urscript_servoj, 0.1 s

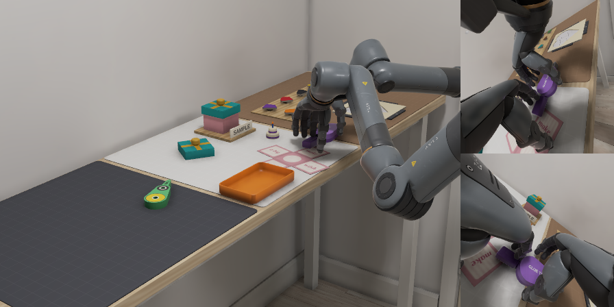R joints 40 39 -46 107 24 -81 63, 619 -99 36, 3 4 -100, 100 -6 2, 72, tips 17 2 123, 28 91 125, 6 91 125, -17 91 121. L joints 33 13 -32 101 26 -78 4, 600 -12 32, 8 0 -100, -73 68 -6, 76, tips 17 -1 123, 28 -93 124, 6 -93 125, -17 -93 121. Torso joints 581. Camera -207 1451 659, 55 -75 -37, -81 -58 -2
servoj([0.6942, 0.6841, -0.8068, 1.8761, 0.4161, -1.4186, 1.1050]) # right
rq_move(64) # right
set_thumb([0.017, 0.002, 0.123]) # right
set_index([0.028, 0.091, 0.125]) # right
set_middle([0.006, 0.091, 0.125]) # right
set_ring([-0.017, 0.091, 0.121]) # right
servoj([0.5746, 0.2297, -0.5532, 1.7609, 0.4522, -1.3590, 0.0742]) # left
rq_move(54) # left
set_thumb([0.017, -0.001, 0.123]) # left
set_index([0.028, -0.093, 0.124]) # left
set_middle([0.006, -0.093, 0.125]) # left
set_ring([-0.017, -0.093, 0.121]) # left
set_torso([0.581])

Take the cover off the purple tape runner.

servoj([0.6814, 0.6777, -0.8170, 1.8523, 0.4023, -1.3887, 1.1040]) # right
rq_move(92) # right
set_thumb([0.017, 0.009, 0.123]) # right
set_index([0.028, 0.088, 0.125]) # right
set_middle([0.006, 0.086, 0.125]) # right
set_ring([-0.017, 0.086, 0.121]) # right
servoj([0.5613, 0.2274, -0.5652, 1.7332, 0.4454, -1.3271, 0.0662]) # left
rq_move(53) # left
set_thumb([0.017, -0.001, 0.124]) # left
set_index([0.027, -0.093, 0.124]) # left
